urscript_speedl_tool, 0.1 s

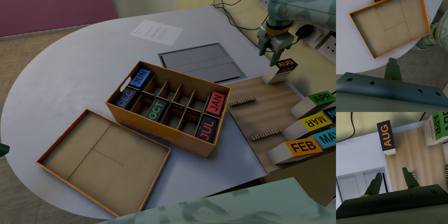R 391 381 498, 33 94 11, 29 0 -96, 56. L -367 321 107, 26 97 -3, 45 -14 -88, 0. Base. Head -11 57. Camera 545, 0 84 54, 100 0 0

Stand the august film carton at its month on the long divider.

speedl(in_tool([0.149, -0.001, 0.140, 0.00, 0.00, 0.00]), a=5) # right
rq_move(124) # right
speedl(in_tool([0.000, 0.000, 0.000, 0.00, 0.00, 0.00]), a=5) # left
rq_move(255) # left
set_base([0.000, 0.000, 0.00])
set_head([0.00, 0.00])
